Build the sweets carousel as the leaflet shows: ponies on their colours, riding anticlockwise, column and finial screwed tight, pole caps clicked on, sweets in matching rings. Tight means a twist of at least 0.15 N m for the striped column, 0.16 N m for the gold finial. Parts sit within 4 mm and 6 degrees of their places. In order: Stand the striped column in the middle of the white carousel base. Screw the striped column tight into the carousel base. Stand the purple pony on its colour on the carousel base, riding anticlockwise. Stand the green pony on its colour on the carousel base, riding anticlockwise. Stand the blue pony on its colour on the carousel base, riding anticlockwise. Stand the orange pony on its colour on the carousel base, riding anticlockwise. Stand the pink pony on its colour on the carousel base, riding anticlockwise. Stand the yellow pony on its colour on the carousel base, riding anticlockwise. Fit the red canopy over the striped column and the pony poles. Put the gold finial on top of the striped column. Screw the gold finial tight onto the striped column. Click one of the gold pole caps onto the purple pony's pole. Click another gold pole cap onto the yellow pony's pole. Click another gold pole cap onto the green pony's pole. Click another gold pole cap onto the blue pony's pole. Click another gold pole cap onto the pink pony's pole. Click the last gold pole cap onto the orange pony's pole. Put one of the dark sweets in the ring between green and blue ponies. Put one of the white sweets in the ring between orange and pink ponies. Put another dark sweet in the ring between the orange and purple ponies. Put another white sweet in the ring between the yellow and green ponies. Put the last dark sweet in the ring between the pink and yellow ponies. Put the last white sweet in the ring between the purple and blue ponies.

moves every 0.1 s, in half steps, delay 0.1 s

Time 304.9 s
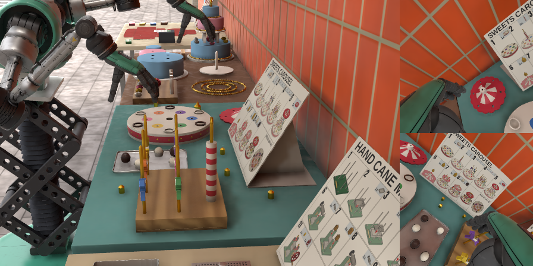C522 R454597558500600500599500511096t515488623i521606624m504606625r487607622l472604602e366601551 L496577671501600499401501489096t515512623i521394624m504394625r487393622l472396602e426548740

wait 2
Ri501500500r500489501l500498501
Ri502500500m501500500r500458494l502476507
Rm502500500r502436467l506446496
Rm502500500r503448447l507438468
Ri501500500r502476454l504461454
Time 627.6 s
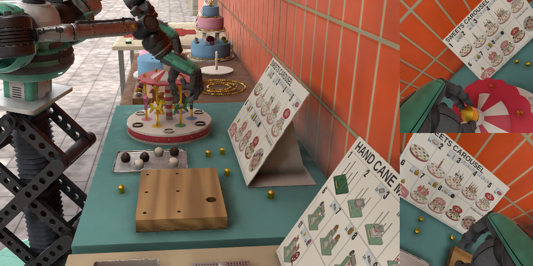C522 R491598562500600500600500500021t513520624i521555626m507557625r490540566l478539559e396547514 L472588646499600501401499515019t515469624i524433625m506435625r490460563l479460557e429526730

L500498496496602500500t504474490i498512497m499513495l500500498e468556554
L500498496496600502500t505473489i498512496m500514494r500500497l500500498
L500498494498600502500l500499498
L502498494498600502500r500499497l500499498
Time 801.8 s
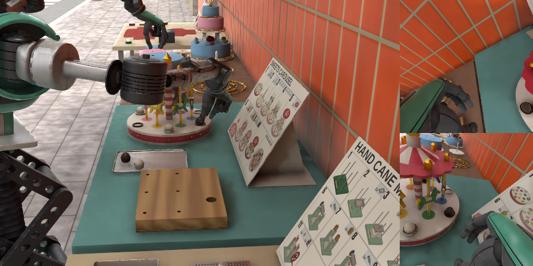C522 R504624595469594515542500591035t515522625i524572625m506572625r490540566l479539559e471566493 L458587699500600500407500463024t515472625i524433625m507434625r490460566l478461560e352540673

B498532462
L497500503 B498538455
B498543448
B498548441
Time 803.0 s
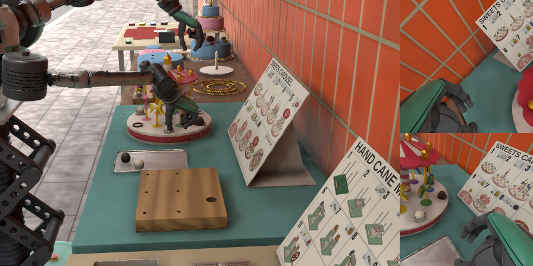C522 R482624575480594528581500558035t515522625i524572625m506572625r490540566l479539559e405566501 L493587688500600500401500513024t515472625i524433625m507434625r490460566l478461560e386540716

B499566420
B499565422
B498562425
B498560427
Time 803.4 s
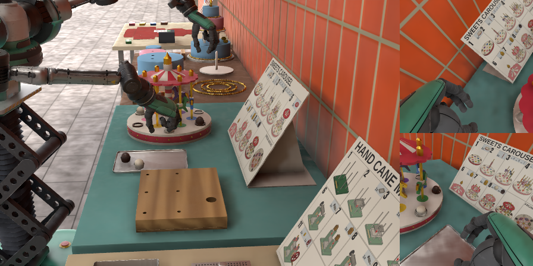C522 R470624570487594532592500539035t515522625i524572625m506572625r490540566l479539559e379566514 L506587678500600500406500535024t515472625i524433625m507434625r490460566l478461560e407540729

B498556432
B498552437
B498547444
B498542449
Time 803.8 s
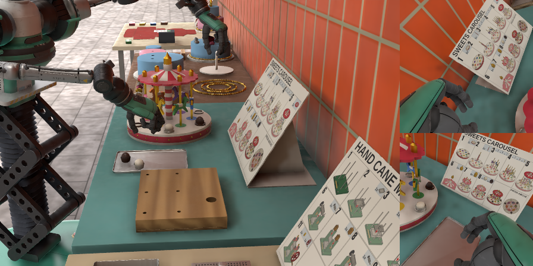C522 R460624568492594533597500523035t515522625i524572625m506572625r490540566l479539559e358566531 L513587669500600500413500550024t515472625i524433625m507434625r490460566l478461560e427540736

B499536456
B499530463
L499498496 B498524471
B498518479
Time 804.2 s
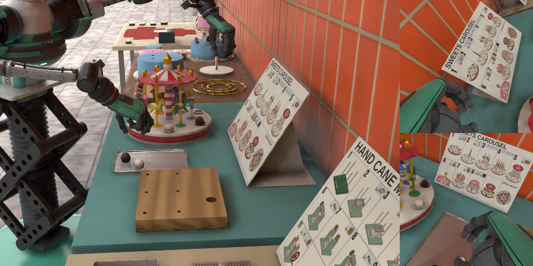C522 R453624567497594534599500510035t515522625i524572625m506572625r490540566l479539559e347566543 L518587661500600500420500560024t515472625i524433625m507434625r490460566l478461560e442540738

B499510488
hold
hold
hold
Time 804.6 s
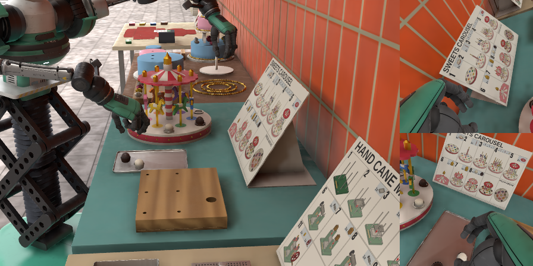C522 R450624568498594534600500506035t515522625i524572625m506572625r490540566l479539559e344566548 L520587658500600500423500564024t515472625i524433625m507434625r490460566l478461560e446540738

hold
hold
hold
hold
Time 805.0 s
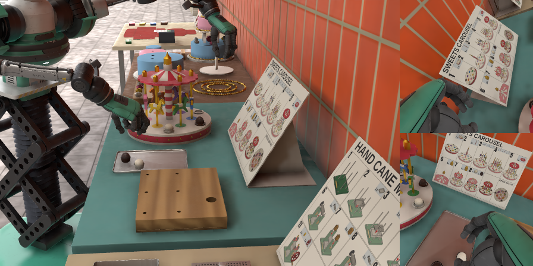C522 R450624567498594534600500506035t515522625i524572625m506572625r490540566l479539559e344566548 L520587658500600500423500564024t515472625i524433625m507434625r490460566l478461560e446540738

hold
R490516507500506500500t500497500i500502500m500503500
R481534519500514500500
R470554530500522500500i500502500
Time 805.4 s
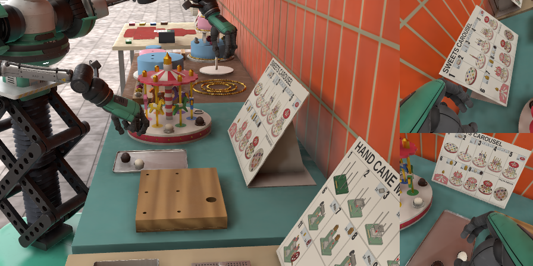C522 R449626568499594534600500504037t515521625i524573625m506573625r490540566l479539559e343566548 L520587657500600500423500564024t515472625i524433625m507434625r490460566l478461560e446540738

R464560534500526500500
R468552531500522500500
R479534521500516500500
R490516509
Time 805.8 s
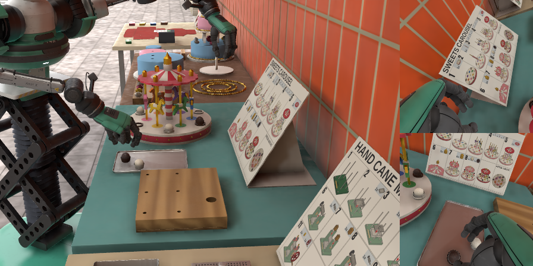C522 R443636574504594534599500488040t515519625i524574625m506575625r490540566l479539559e337567547 L519587658500600500423500564024t515472625i524433625m507434625r490460566l478461560e446540738

hold
hold
hold
R501512504
R502526508
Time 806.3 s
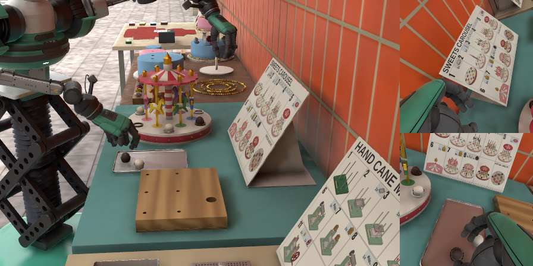C522 R442638575505594534599500486040t515519625i524574625m506575625r490540566l479539559e336568547 L520587658500600500423500564024t515472625i524433625m507434625r490460566l478461560e446540738

R503540510
R502544506e514510504
R501540502
R500526500
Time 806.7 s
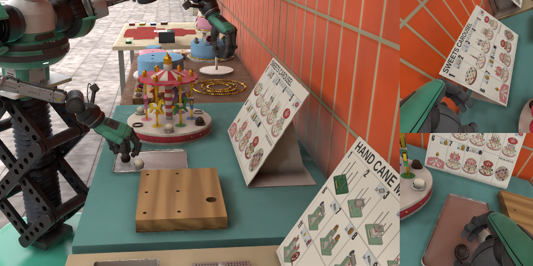C522 R443646576505594534599500486040t515519625i524574625m506575625r490540566l479539559e338570547 L520587658500600500423500564024t515472625i524433625m507434625r490460566l478461560e446540738

R500514500
hold
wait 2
Rt500506500i500496500m500495500
hold
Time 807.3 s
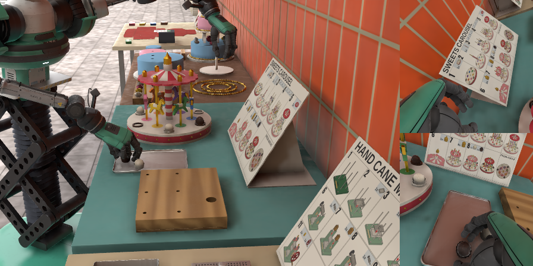C522 R443648577505594534599500486040t515519625i524574625m506575625r490540566l479539559e340571548 L520587658500600500423500564024t515472625i524433625m507434625r490460566l478461560e446540738

Rt500506500i500496500
Rt500505500i500496500m500495500
Rt500505500i500496500m500495500
Rt500505500i500496500m500495500
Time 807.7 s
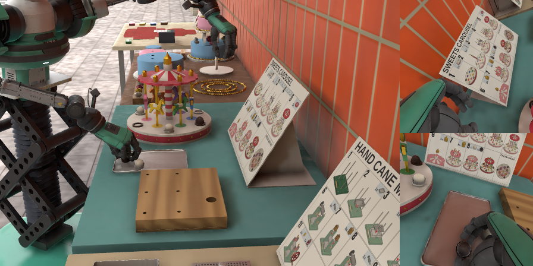C522 R443648577505594534599500486028t515526625i524569625m506569625r490540566l479539559e340571548 L520587658500600500423500564024t515472625i524433625m507434625r490460566l478461560e446540738

Rt500500499i500496500m500499500
Ri500496500
Ri500495500m500501499
Rt500505499i499500500m500498499
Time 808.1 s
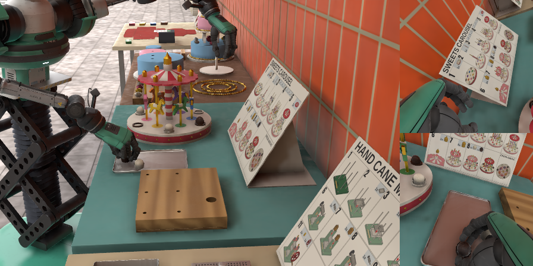C522 R443648577505594534599500486024t515527625i524566625m506567626r490540566l479539559e340571548 L520587658500600500423500564024t515472625i524433625m507434625r490460566l478461560e446540738

Rt500508499m500497499r500500498l500500498
Rr500500497
Rt500505499i500498499l500500497
Rr500500497
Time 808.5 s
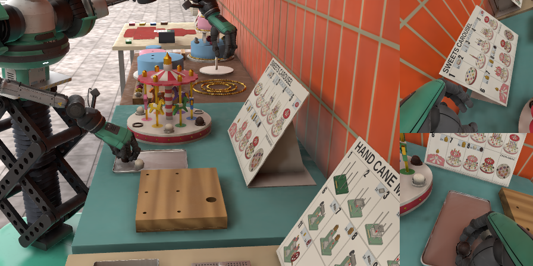C522 R443648577505594534599500486023t515529624i523566626m506567625r490540564l479539558e340571548 L520587658500600500423500564024t515472625i524433625m507434625r490460566l478461560e446540738

Rr500501498l500501498
hold
hold
R498478501
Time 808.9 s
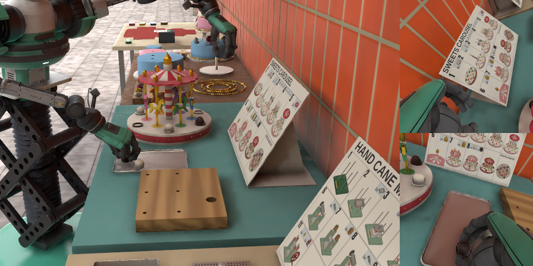C522 R443648577505594534599500486023t515528624i524565625m506566625r491540562l479540556e340571548 L520587658500600500423500564024t515472625i524433625m507434625r490460566l478461560e446540738

R497456505500502500500
R499432523500512500500
R497426553500522500500
R497438585500526500500
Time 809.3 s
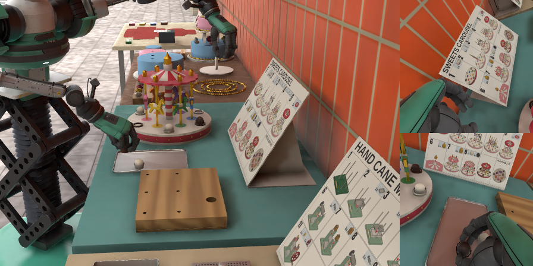C522 R443639579506594534598500481023t515528624i524565625m506566625r491541561l479540556e337569547 L520587657500600500423500564024t515472625i524433625m507434625r490460566l478461560e446540738

R495460608501528502500
R497472620501528502500
R497472620500530500500e561514515
R496472618499530498500e573514521
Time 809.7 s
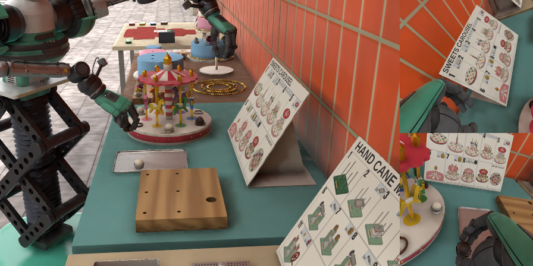C522 R442631598511594532594501465023t515528624i524565625m506566625r491541561l479540556e341569548 L519587658500600500423500564024t515472625i524433625m507434625r490460566l478461560e446540738

R496476618500528500500e590518533
R504494614500528500500e598528547
R511512603500526500500e599534557
R515528571500520500500e572532551
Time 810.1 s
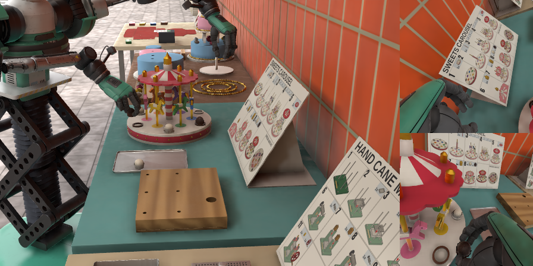C522 R442627623519594528584500445023t515528624i524565625m506566625r491541561l479540556e358573554 L519587658500600500423500564024t515472625i524433625m507434625r490460566l478461560e446540738

R515534535500514500500e542526533
R509522510
R502510501
hold
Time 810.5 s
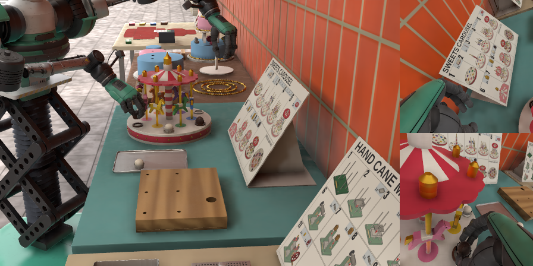C522 R445632630522594527579500438023t515528624i524565625m506566625r491541561l479540556e368578561 L520587658500600500423500564024t515472625i524433625m507434625r490460566l478461560e446540738

hold
hold
R499508502
R499516502
R499520502
